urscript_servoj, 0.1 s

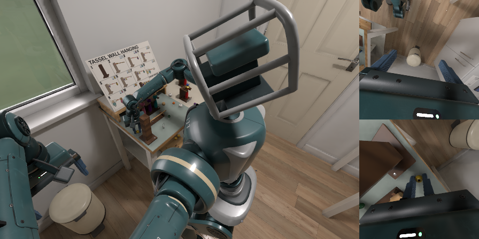R joints 94 14 -112 83 -83 70 -76, 482 -33 14, 0 -1 -100, 60 80 -1, 18. L joints 21 121 3 115 128 -99 24, 288 391 318, 0 0 -100, 0 100 0, 110. Torso joints 335. Base. Camera -30 388 724, 35 -62 -70, -86 -51 3
servoj([1.6473, 0.2366, -1.9632, 1.4499, -1.4438, 1.2159, -1.3217]) # right
rq_move(214) # right
servoj([0.3638, 2.1101, 0.0583, 2.0153, 2.2299, -1.7273, 0.4131]) # left
rq_move(0) # left
set_torso([0.335])
set_base([0.000, 0.000, 0.0000])

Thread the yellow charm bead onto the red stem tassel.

servoj([1.6604, 0.2423, -1.9559, 1.4586, -1.4357, 1.2274, -1.3214]) # right
rq_move(223) # right
servoj([0.3650, 2.1097, 0.0575, 2.0160, 2.2297, -1.7273, 0.4134]) # left
set_base([0.000, 0.000, -0.0001])
